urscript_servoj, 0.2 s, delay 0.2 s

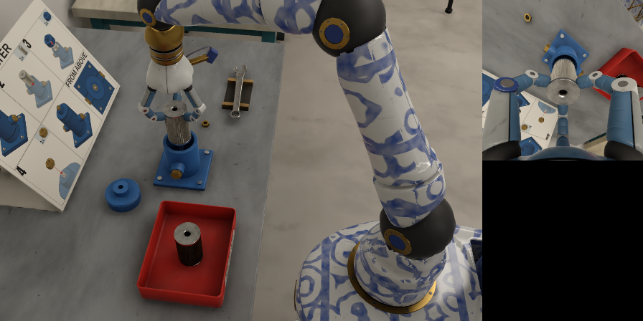R joints 39 28 17 83 -10 69 -118, 507 -243 182, 1 -4 -100, -12 99 -4, 43, tips 0 -28 136, 25 16 134, -26 16 134. Torso joints 528. Base. Camera 281 442 861, 8 -64 -76, -99 -13 0
servoj([0.6874, 0.4885, 0.2887, 1.4496, -0.1736, 1.2008, -2.0619])
rq_move(179)
set_thumb([0.000, -0.028, 0.136])
set_index([0.025, 0.016, 0.134])
set_middle([-0.026, 0.016, 0.134])
set_torso([0.528])
set_base([0.000, 0.000, 0.0000])

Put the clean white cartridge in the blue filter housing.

servoj([0.6805, 0.5378, 0.2760, 1.5386, -0.1963, 1.0623, -2.0405])
rq_move(205)
set_thumb([0.000, -0.009, 0.125])
set_index([0.003, 0.003, 0.122])
set_middle([-0.005, 0.002, 0.123])
set_base([0.000, 0.000, -0.0001])
